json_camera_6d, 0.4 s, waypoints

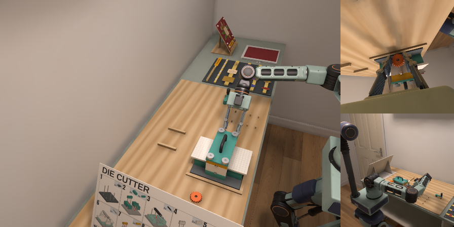R 264 92 1064, -27 96 -1, 91 25 -34, 39. Base. Camera 1657, -4 -76 -65
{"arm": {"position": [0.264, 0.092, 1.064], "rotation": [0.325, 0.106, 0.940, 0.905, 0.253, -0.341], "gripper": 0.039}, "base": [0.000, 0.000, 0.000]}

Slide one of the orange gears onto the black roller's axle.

{"arm": {"position": [0.258, 0.100, 1.056], "rotation": [0.325, 0.106, 0.940, 0.905, 0.253, -0.342], "gripper": 0.030}, "base": [0.000, 0.000, 0.000]}
